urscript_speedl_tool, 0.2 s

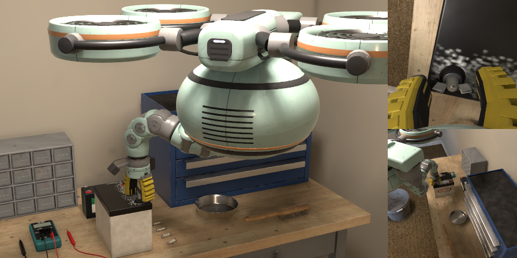R -163 671 1490, 1 100 0, -74 1 67, 48. Camera 1754, 0 30 95, 100 0 0

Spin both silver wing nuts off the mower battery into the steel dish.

speedl(in_tool([0.000, 0.001, 0.004, -0.02, -0.02, 2.17]), a=5)
rq_move(117)
